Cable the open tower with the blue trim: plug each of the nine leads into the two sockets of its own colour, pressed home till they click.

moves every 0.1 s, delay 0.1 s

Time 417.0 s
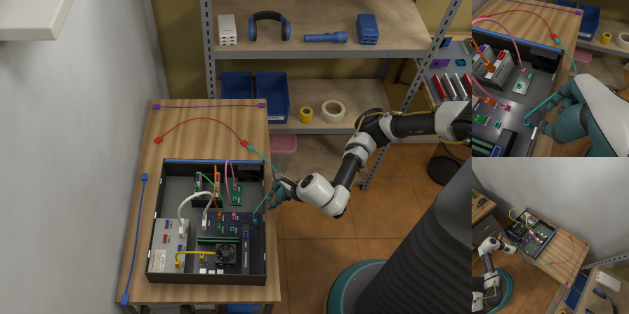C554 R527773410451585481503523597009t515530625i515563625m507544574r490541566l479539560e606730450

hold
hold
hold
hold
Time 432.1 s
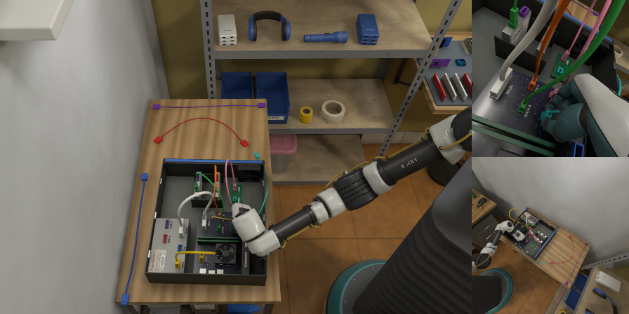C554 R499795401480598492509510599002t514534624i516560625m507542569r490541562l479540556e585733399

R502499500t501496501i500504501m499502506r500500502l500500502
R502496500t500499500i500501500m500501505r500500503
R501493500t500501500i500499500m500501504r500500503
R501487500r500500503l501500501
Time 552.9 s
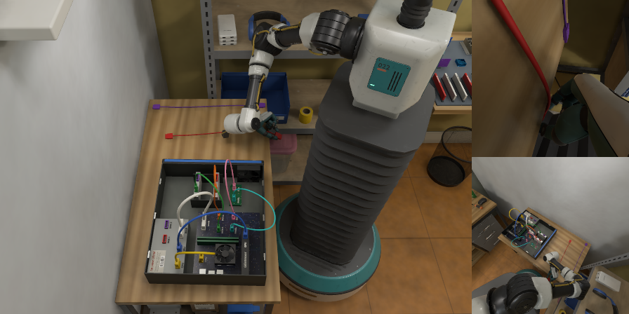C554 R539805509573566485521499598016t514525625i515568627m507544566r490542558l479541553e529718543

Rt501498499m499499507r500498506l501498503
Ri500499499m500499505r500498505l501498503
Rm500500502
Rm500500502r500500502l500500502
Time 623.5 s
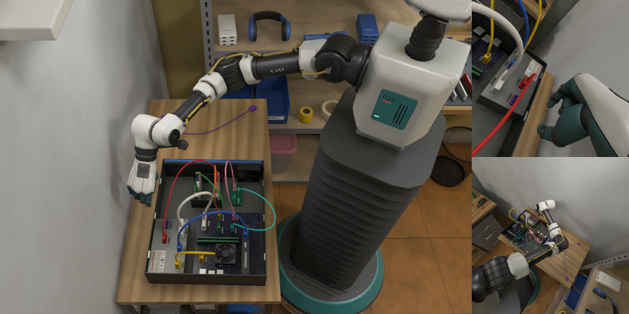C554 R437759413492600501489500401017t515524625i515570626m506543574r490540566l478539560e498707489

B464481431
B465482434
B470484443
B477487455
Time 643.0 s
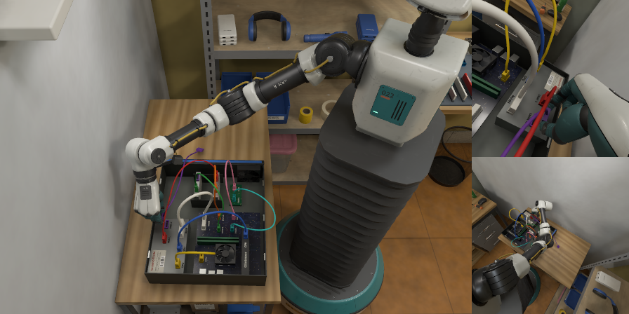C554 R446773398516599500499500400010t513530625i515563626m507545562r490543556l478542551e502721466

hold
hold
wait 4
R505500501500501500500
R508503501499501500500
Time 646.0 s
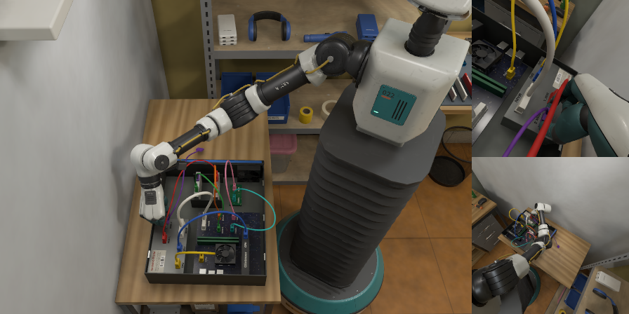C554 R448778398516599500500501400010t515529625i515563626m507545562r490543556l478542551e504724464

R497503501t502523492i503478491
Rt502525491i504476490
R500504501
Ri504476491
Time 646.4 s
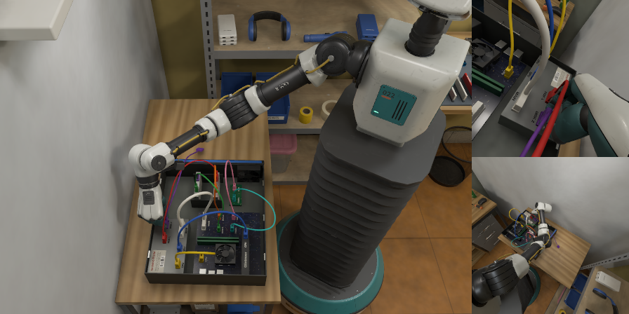C554 R446779398516599500500500400009t515530625i515562625m507545562r490543556l478542551e504723463

hold
hold
R501505501t504534485i507467484m499500501
R501507501500500500500t504539482i508462480
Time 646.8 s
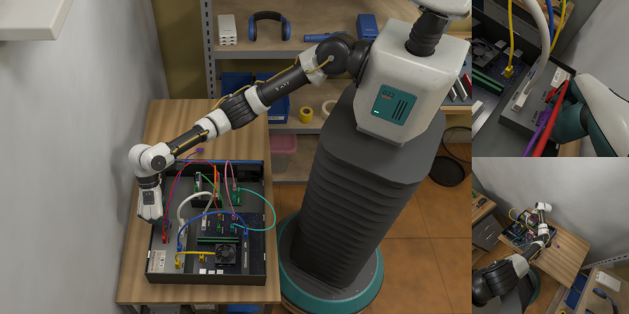C554 R446779398516599500500500400009t515530625i515563626m507545562r490543556l478542551e504723462

R502509502
R502511502499500500500t504539481
R502512502
R502514502
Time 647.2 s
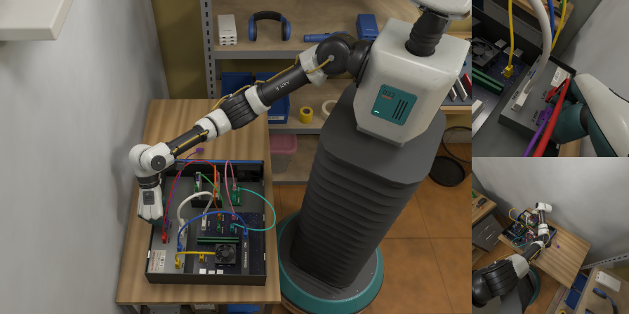C554 R446779398515599499500499400008t516531624i515563626m506545563r490543556l478542551e504723462

R502515502500500500500
R501514502
hold
hold
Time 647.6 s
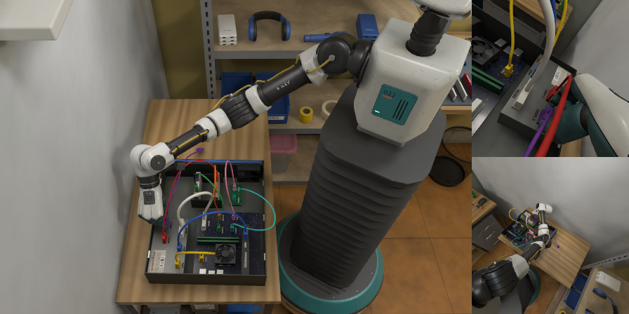C554 R446780398515599497500497400008t516531624i516563626m506545563r490543556l478542551e504723462

hold
R502508501
R502504501
R502501501
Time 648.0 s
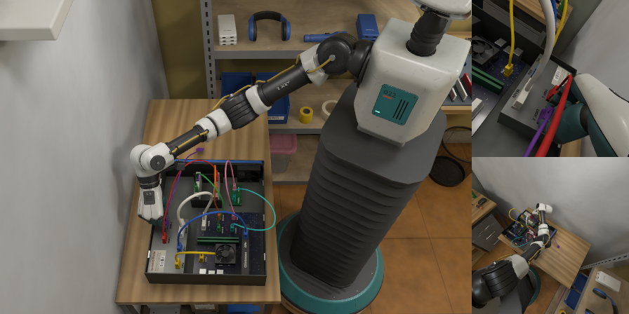C554 R446781398515599498500498400008t517531624i515563626m506545563r490543556l478542551e504723462

R502499501t502530488i505470487
R502499501500501500500t501511497i502489497
Rt500499500i500501500
R502500501500500500500t500497500i499503500
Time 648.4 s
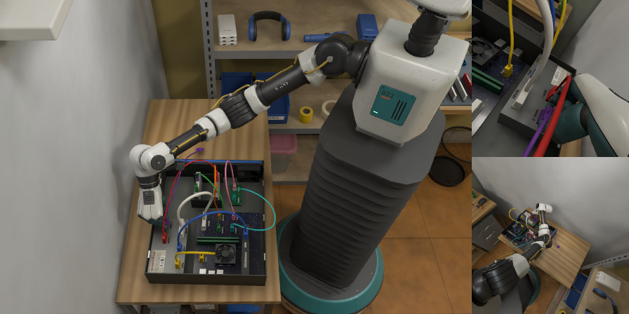C554 R446780398516599498499498400009t517530624i516564626m506545563r490543556l478542551e504723464

Rt500495500i499504500
Rt499493499i499506499m500498503r500498503l500498503
Rt499495500m500499503r500499503l500499503
Rt499498500i500502500m500498508r500498507l500499504
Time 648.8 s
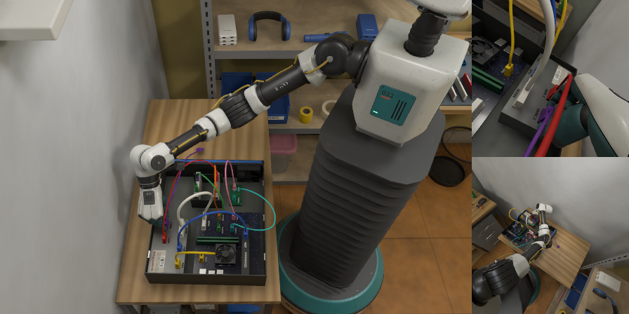C554 R446781398516599498500498400018t516524624i515570625m506544565r490542558l478541553e504723464

R502497501i500499500m500499507r500500504
R502494501m500500503r500500504l501498504
R501490500m500500502r500500502
R501486500m500500502r500500502l501499503
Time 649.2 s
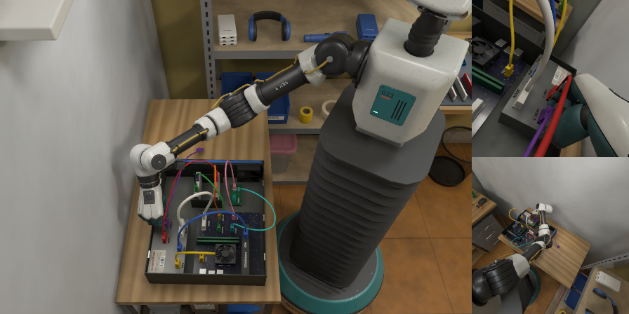C554 R446780398516599498500498400018t515523624i515571625m506543571r490541563l478540557e504723464

R500482501r500500502
R493479508m500501502r500499501
R484478516r500499501
R479477520
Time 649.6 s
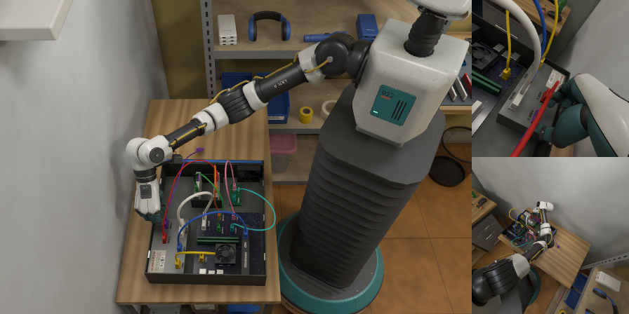C554 R444773400516599498500498400018t515523624i515570625m506543573r490541566l479539559e502721467

R480478519
R489486512
hold
R502498500
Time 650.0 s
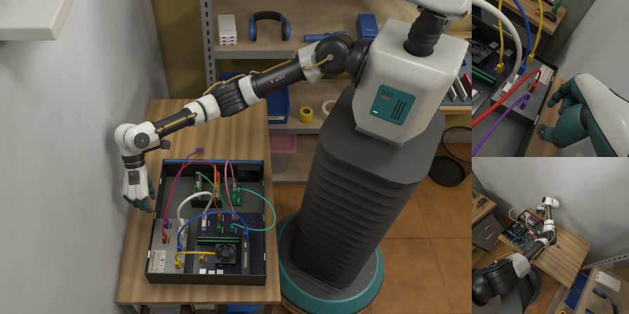C554 R437767406516599498500498400018t515523624i515570625m506543574r490540566l479539559e498715467

hold
hold
hold
R502500505504502500500t500498500i500502500
R503502510508505499500
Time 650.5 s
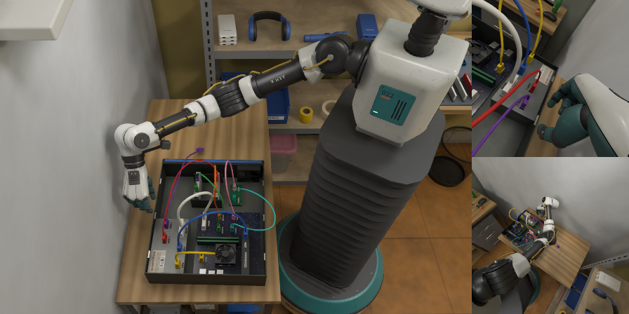C554 R437767406516599498500498400018t515523624i515570625m506543574r490540566l479539559e498715467

R504505516513509499500
R504506521517513499500
R504505524519516501500
R503504526520519503500
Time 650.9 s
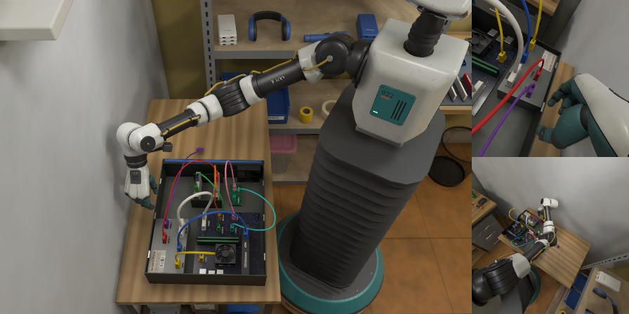C554 R437769413518598512488515402021t515521624i515572625m506543574r490540566l479539559e499716469

R502502526519521505500
R502499524518522506500
R502496522516522508500
R502493520514523510500
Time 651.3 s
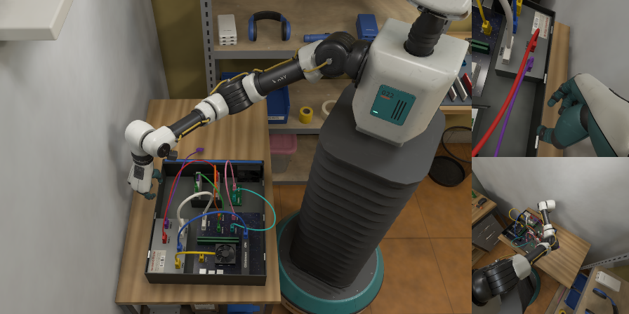C554 R438770424519593533460538417021t515521624i515572625m506543574r490540566l479539559e502719475

R501491518512523513500
R501489516510523515500
R502487514507522516500
R503484512505522517500
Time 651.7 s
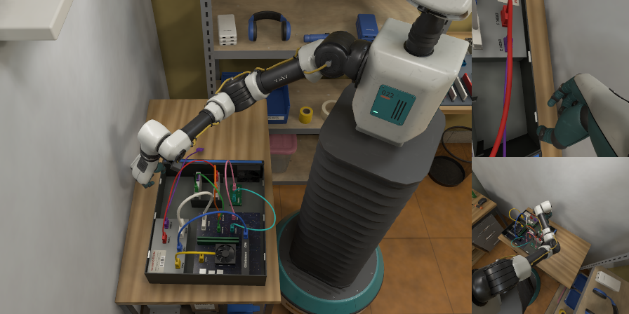C554 R437767432515589543429540442021t515521624i515572625m506543574r490540566l479539559e505722480

R503483509503520517500
R503484507501517516500
R502487505500513513500
R502490503499509510500
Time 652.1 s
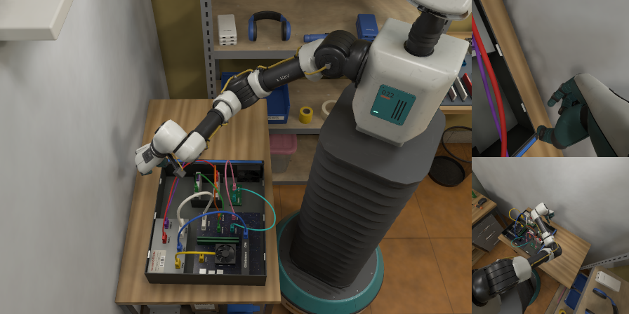C554 R438762436506590543408522467021t515521624i515572625m506543574r490540566l479539559e508723485

R502494501
R501497500500501502500
hold
R501499499
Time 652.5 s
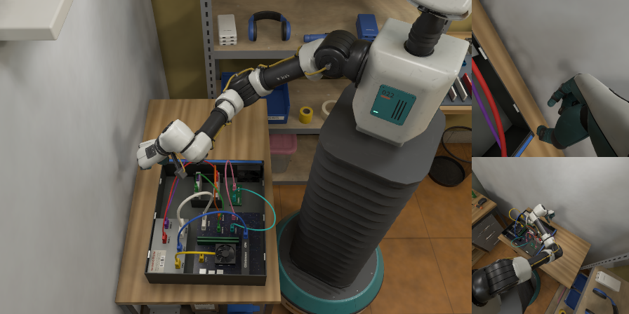C554 R438759437501591542404513474021t515521624i515572625m506543574r490540566l479539559e508723487

hold
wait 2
R502499499
hold
hold
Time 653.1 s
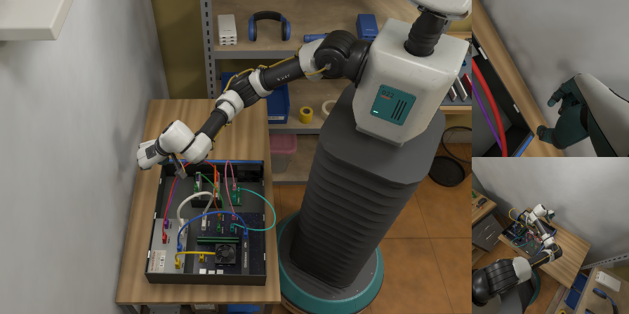C554 R438759437501591542404513474021t515521624i515572625m506543574r490540566l479539559e509724487

hold
B498499500
B492496500
R501498500 B483491499
B473486498
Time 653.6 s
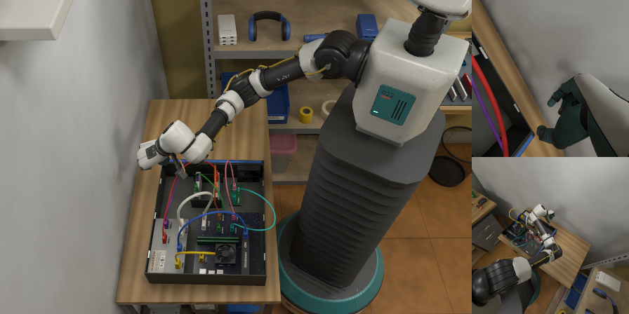C554 R438759437501591542404513474021t515521624i515572625m506543574r490540566l479539559e509724488

B467482498
B463480498
B462479498
B463480498
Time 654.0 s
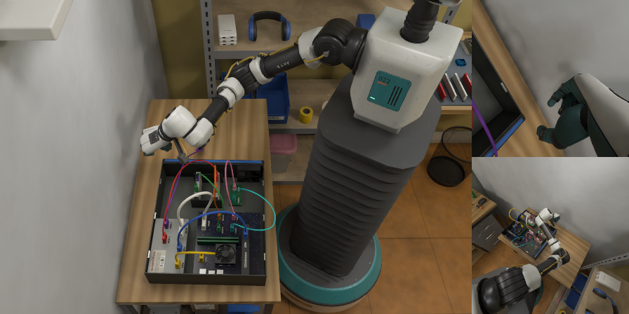C554 R438759453501591542404513475021t515521624i515572625m506543574r490540566l479539559e509723503

B468483498
R501498497 B475487498
B484491499
hold
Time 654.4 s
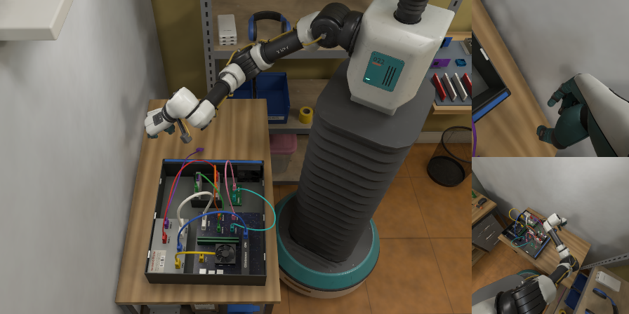C554 R439759470502591542404513475021t515521624i515572625m506543574r490540566l479539559e510724518

hold
hold
hold
hold
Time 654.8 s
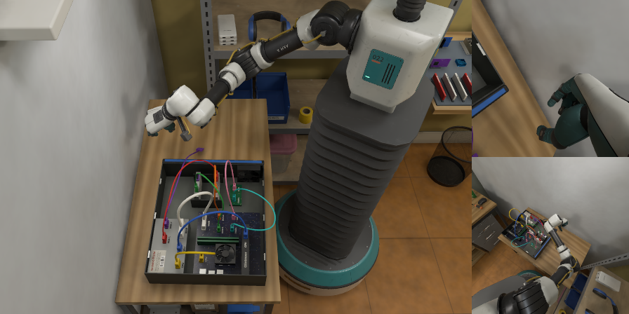C554 R439759471502591542404513475021t515521624i515572625m506543574r490540566l479539559e510725520

hold
hold
hold
hold
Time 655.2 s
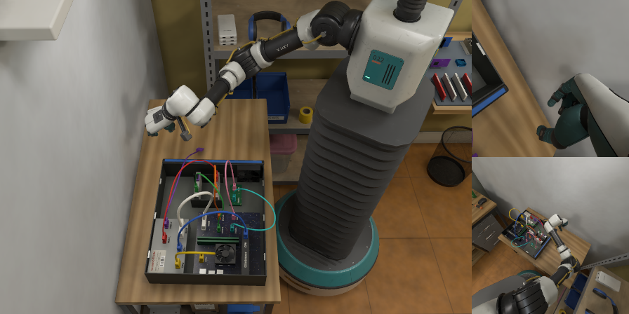C554 R439759471502591542404513475021t515521624i515572625m506543574r490540566l479539559e510724520

hold
R507505502499503500500
R515513506498507500500
R525521512497512500500
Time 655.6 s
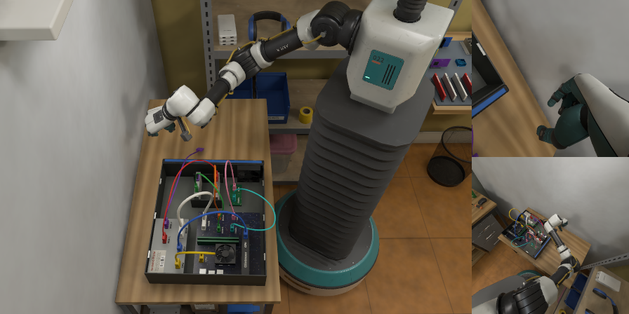C554 R439760471502591542404513476021t515521624i515572625m506543574r490540566l479539559e510724521

R532526515497516501500
R539531520496520501500
R543533523495522502500
R540533524496521502500
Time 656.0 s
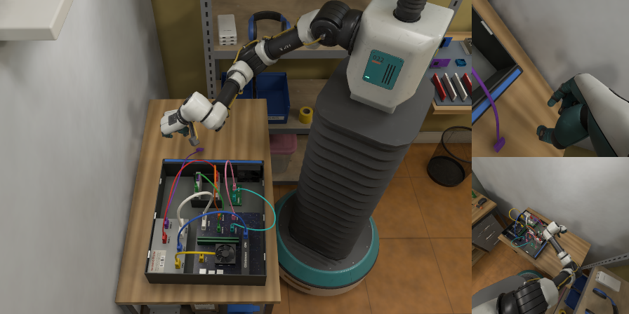C554 R452771477510593536401512497021t515521624i515572625m506543574r490540566l479539559e517727528

R533531520497517502500
R521528512499511501500
R510523504
R503513499500501500500
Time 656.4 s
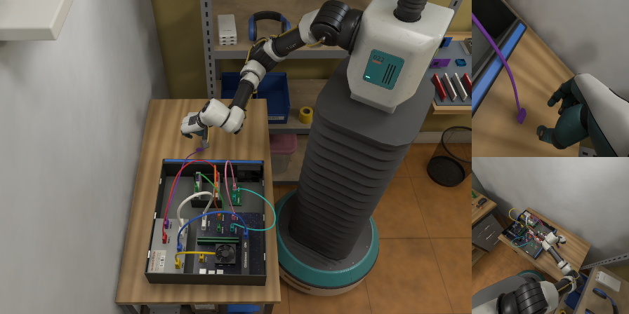C554 R465784486515595529403509520021t515521624i515572625m506543574r490540566l479539559e526731535

hold
R500499499
hold
hold
hold
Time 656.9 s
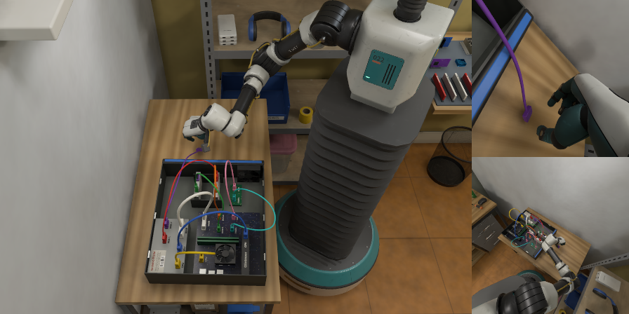C554 R466788486515595528403509521021t515521624i515572625m506543574r490540566l479539559e529733534

R500499499
hold
hold
R500498499
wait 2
R500504498499500500500i500499500
R500509496498500500500
R500514495497500501500
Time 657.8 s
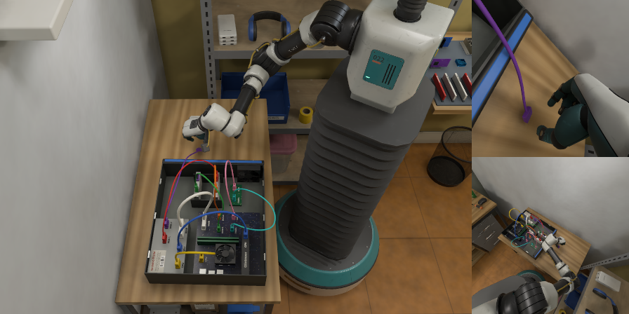C554 R465789486515595528403509521021t515521624i515572625m506543574r490540566l479539559e529733533

R500516495497500501500
R501516497
R501514497499500500500
R501510498
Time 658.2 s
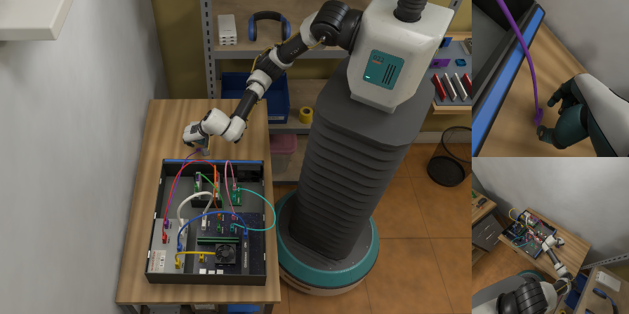C554 R465796484515596524403510521021t515521624i515572625m506543574r490540566l479539559e532737531

R501507499
R501503500
hold
R501499499
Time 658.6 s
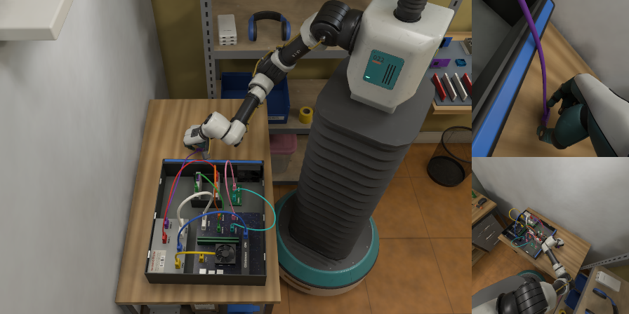C554 R465799484515596524403510521021t515521624i515572625m506543574r490540566l479539559e534739529

hold
Rt500505500i500495500
hold
Ri500495500
Rt500504500i500495500
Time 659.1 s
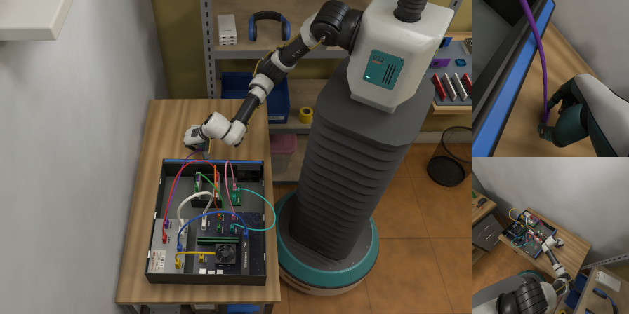C554 R465799484515596524403510521015t515525624i515568625m506543574r490540566l479539559e534739529

Rt500504500i500495500
Rt500504500i500495500
Rt500503499i500496499
Rt501512497i502487496m500500498r500500498l500500498
